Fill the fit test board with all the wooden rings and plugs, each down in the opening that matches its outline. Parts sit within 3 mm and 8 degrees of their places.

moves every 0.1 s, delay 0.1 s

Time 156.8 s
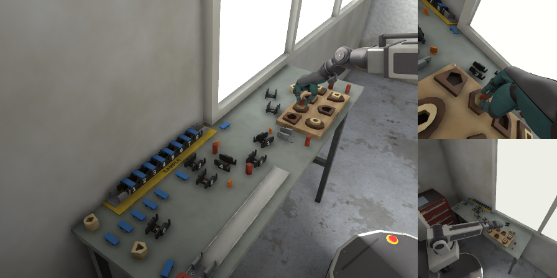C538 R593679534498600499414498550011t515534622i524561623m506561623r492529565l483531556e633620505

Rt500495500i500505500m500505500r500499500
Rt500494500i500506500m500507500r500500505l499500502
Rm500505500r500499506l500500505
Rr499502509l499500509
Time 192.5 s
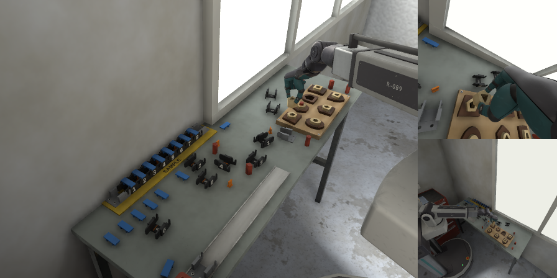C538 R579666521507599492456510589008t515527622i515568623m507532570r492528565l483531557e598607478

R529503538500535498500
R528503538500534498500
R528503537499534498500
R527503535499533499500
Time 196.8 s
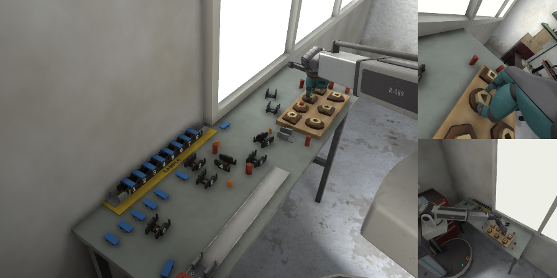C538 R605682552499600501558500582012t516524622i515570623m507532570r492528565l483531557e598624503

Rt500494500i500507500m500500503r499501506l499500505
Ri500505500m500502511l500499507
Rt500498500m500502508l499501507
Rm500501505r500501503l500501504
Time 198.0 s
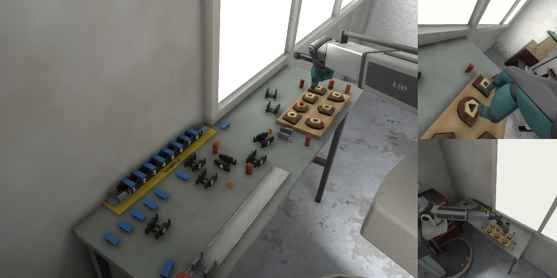C538 R610673557499600499546501589014t515524622i515570623m506537587r492532578l482532571e605616507

R530499530500477500500
R530500530501477500500
R529501530501477500500
R527502527501479500500
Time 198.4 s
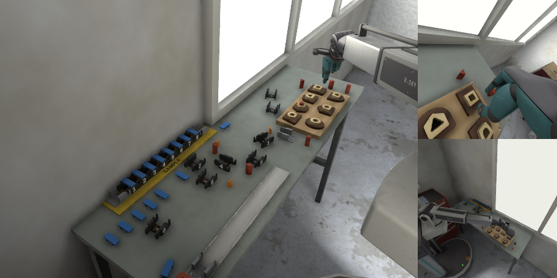C538 R622671569499600499514501599013t515525622i515570623m506537587r492532578l482532571e624615517

R524503524501481500500
R519504520501484500500
R514507515500488500500
R509507510500492499500
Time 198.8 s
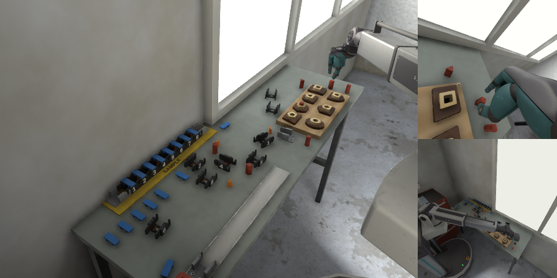C538 R633673580499600500486500599013t515525622i515570623m506537587r492532578l482532571e639616529

R505504504
R501501501500499500500
hold
hold
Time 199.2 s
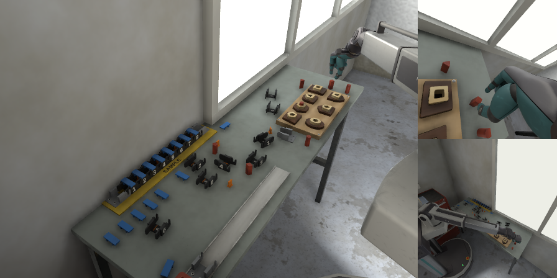C538 R635675582500600500479500598013t515525622i515570623m506537587r492532578l482532571e643618532

R498508500t500502500i500494499
R498516499t500505500i501492499
R499520499t500508500i501493499
R499519500t500510500i501493499
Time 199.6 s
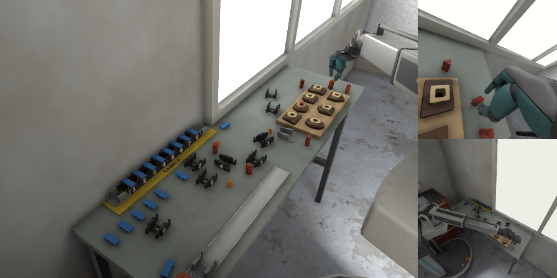C538 R635678582500600500479500598009t515527622i515565622m506537587r492532578l482532571e643621532

R500512501t500502499i500501500m500500499l501500500
Rt500505498i500497500m501499497r500499497l501500497
Rt501508496i501492498m501498496r500499496l502499496
Rm501498496r500499496
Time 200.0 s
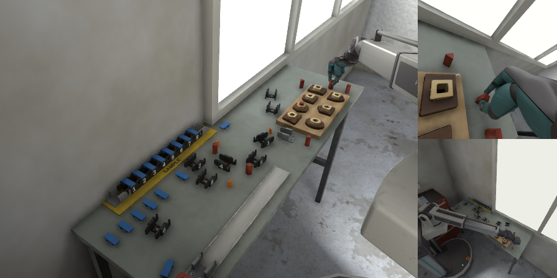C538 R635683582500600500479500598001t515533621i516562622m506536586r492531578l482532570e643626532

Rt501510497i502490497m500498496r500499496l502499496
Rm500498496r500499496l501499496
Ri501491498m500499496r500499496l501499496
Rm500499496r500499496l501499496
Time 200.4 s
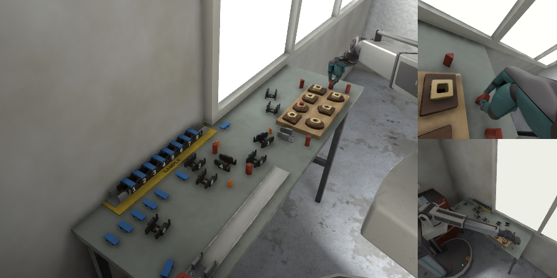C538 R635683582500600500479500598000t515534621i516561622m507534581r492530573l483531564e643626532

Ri501490498m500499496r500499496l501500497
R499500500i502489497m500499496r500499496l501500497
R499498500t501510497i502488497m500499496r500499496
R499492500m500499496r500499496l500501498
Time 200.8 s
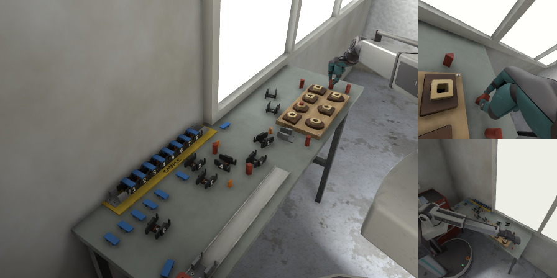C538 R635683582500600500479500598000t515535621i516561622m507533576r492529569l484530560e643626532

R499484500
R496476498500497499500m500500497r500500497l500501499
R491471495500492498500
R484472490499485497500
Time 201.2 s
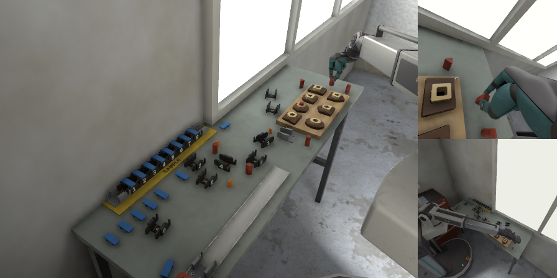C538 R635677582500600500477500597000t515534621i516561622m507532572r492528566l483531557e643620532

R477477486499479497500r499501498
R472486482499474496500
R470495481499472495500
R472502482499473495500
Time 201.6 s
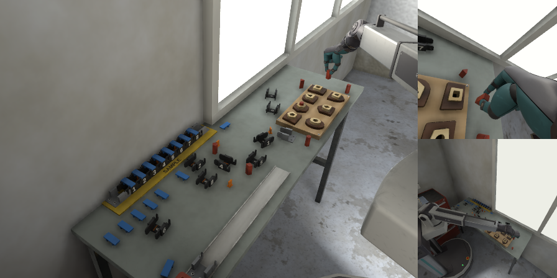C538 R626667576505600500451503587000t515534621i516561622m507532570r492529565l483531557e639611529

R476506485499477496500
R484509490500484498500
R490510494500490499500
R495507497
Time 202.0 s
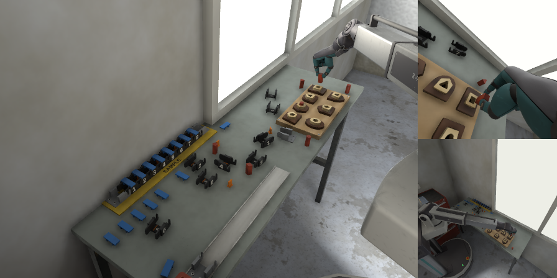C538 R617669570511599502426507566000t515534621i516561622m507532570r492529565l483531557e634612528

hold
hold
hold
R500505500
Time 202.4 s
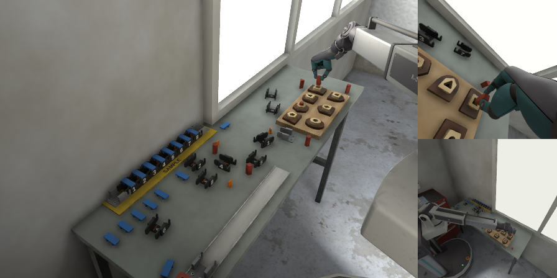C538 R615671569512599503423507564000t515534621i516561622m507532570r492529565l483531557e633613528

R500508500499499500500
R500507501
R499504501
R498502500
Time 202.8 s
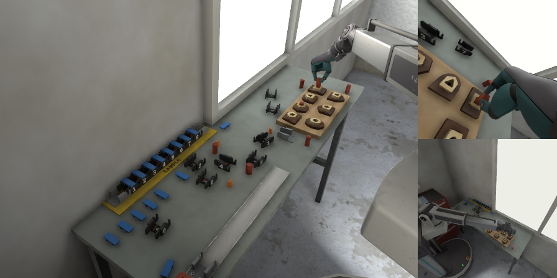C538 R616674569511599502423508563000t515534621i516561622m507532570r492529565l483531557e633615529

R497501500
R500501500500500504500
R503502501499500509500
R505505501498500510500
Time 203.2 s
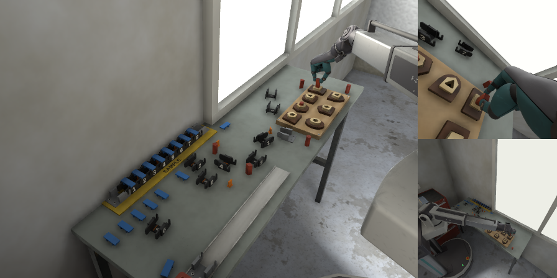C538 R615674569507600502422505563000t515534621i516561622m507532570r492529565l483531557e634616529

R505507501499500508500
R502511501
R500513500
R499509500
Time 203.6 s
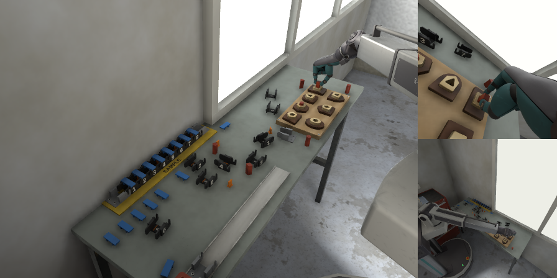C538 R616678569498600500422498563000t515534621i516561622m507532570r492529565l483531557e640621530

hold
R500500500
Rt502512496i501490497r500500498
Rt502509497i501492498
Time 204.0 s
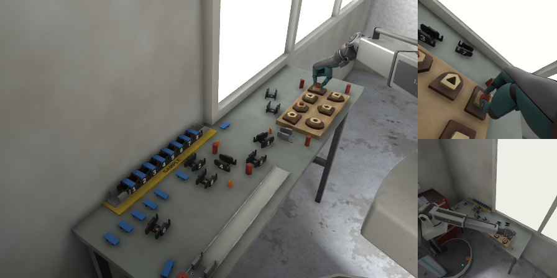C538 R616679569498600500422498563000t515534621i516561622m507532570r492529565l483531557e640623530

Rt500503499i500497499r500500499
R499499501t499499500i501500500r500500501
Ri501500500r500500501
Rt500499500i500501500
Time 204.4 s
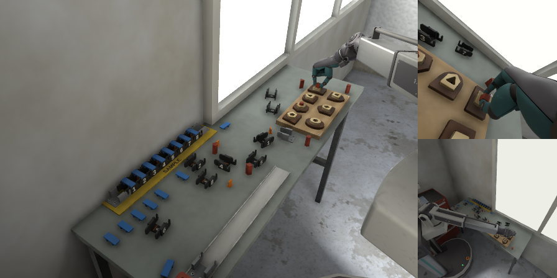C538 R616679569498600500422498563000t515533621i516562622m507532570r492529565l483531557e640623530

Rt500499500r500500499
Rt500497500i499503501
Rt500494500i499506501m500500503r500500503l500500502
R500500500m500501507r500500505l499500505
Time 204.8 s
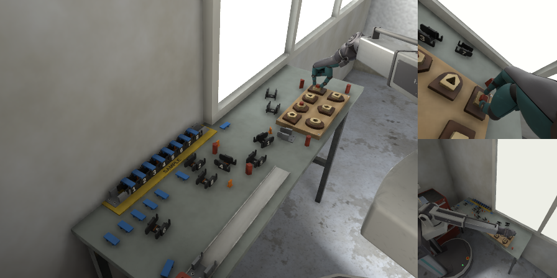C538 R616679569498600500422498563002t515531621i516564622m507532570r492529565l483531557e640623530

R501498500t500497500m500500509r499502509l499501510
R504489500499501500500t501497500i500502500m500503510
R510481501i500502500r499502506l500501507
R525481504500503500500m500502504l500501502
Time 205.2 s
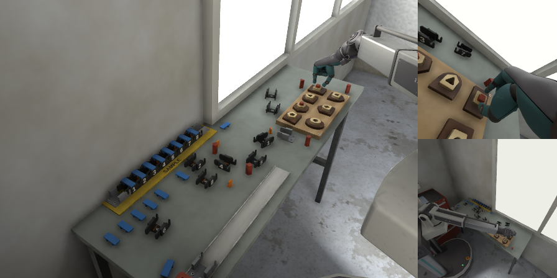C538 R618676569498600500423499563010t515526621i515569623m507534581r491530575l482532566e640621530

R540488506500505500500m499502504r500501502l500501502
R549494507500505499500l500501502
R552498507500505499500r500500501l500500503
R545501506500505499500m500501501
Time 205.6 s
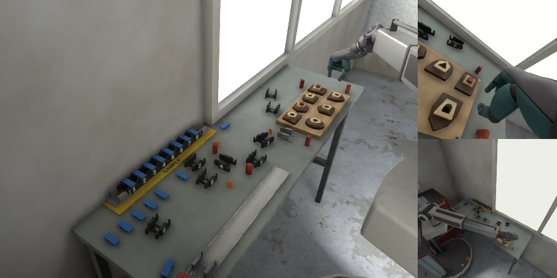C538 R635671572499600500427499568013t515525621i515570623m506536586r491531577l482533569e653616531

R537504505500504499500m500500501
R526507504500503499500
R517508503500502499500
R508505501
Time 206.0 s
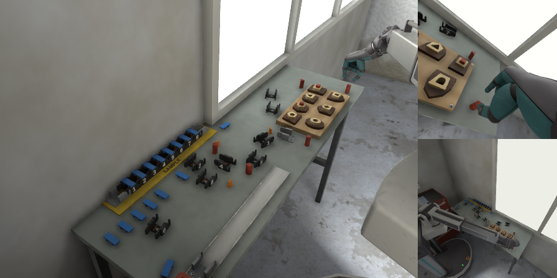C538 R650674574499600500431500572013t515525621i515570623m506536587r491531579l482532570e666617532

hold
R499500500
hold
R499501500t500501501i500499500
R500508500t500504501i500495500
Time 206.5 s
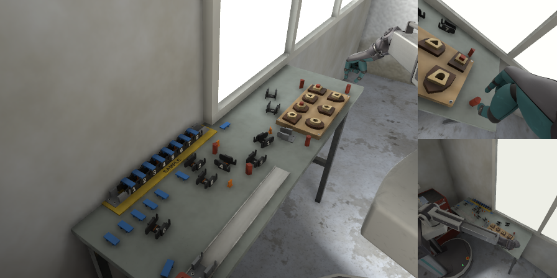C538 R651675574500600500431500572013t515525621i515570623m506536587r491531579l482532570e668618532

R500515500500501500500t499508500i500492499
R500519500t500510500i501490499
R499518500t500502499i500499500
R499511501t501505498i501496499m500499498r500499497l501500499
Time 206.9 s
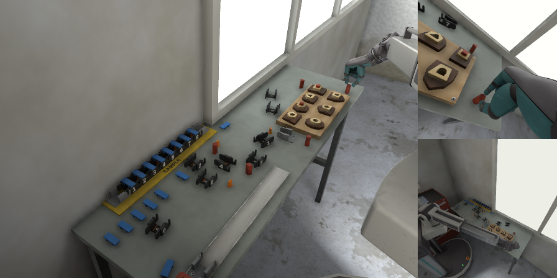C538 R651681574500600500432500573001t515533622i516562622m506536587r491531579l482532570e668623532

Rt500502499i500498500m500500499r500500499l500500501
R499501500t501507499i501493499m500499498r500500497l501500499
Rt501511497i502490498m500498496r500499496l501499496
Ri502489497l502499496
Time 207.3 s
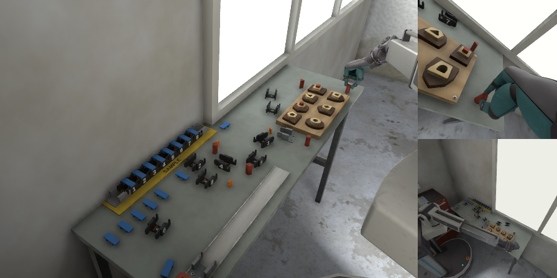C538 R651683574500600500432500573000t515534622i516561622m506535585r491531577l482532569e668626533

Rt501513496i502488497m501498496r500499496l502499496
Ri501488497m501499496r500499496l502500496
Rm500499496r500499496l501499496
Rm500499496r500499496l501499496
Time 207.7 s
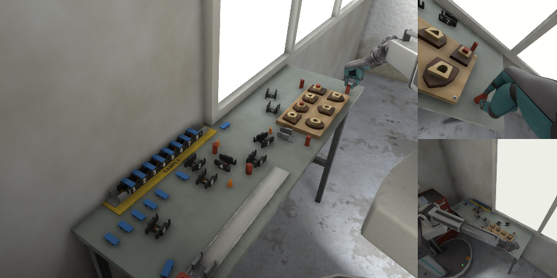C538 R651683574500600500432500573000t515534622i516560622m507533580r492530573l484531563e668626533

Rm500499496r500499496l500500497
R500499500m500499496r500499496
R500492500m500499496r500499496l500500498
R499484500m500500496r500500496l500501498
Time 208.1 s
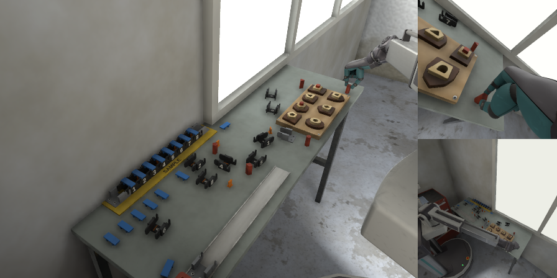C538 R652682574500600500432500573000t515534622i516560622m507532575r492528569l483530559e668626532

R497478498499505500500
R494474496499510499500
R491476492499517498500t502513495i502490497m500501498r500500497
R489479490498523498500
